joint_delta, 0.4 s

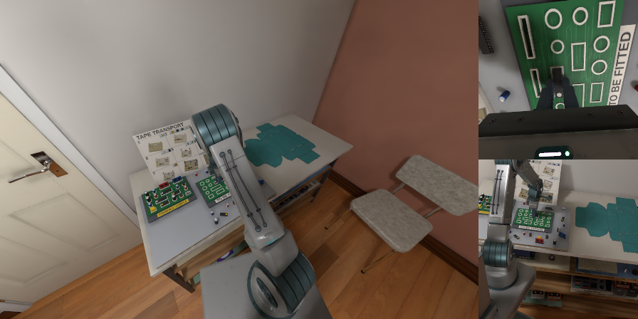R joints -22 42 -17 103 19 38 67, 569 86 45, 1 0 -100, -95 -30 -1, 14. Torso joints 512. Base. Camera -1 127 728, 70 -20 -69, -27 -96 0

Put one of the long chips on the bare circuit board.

R500507500501501494501486 T498 B500500500
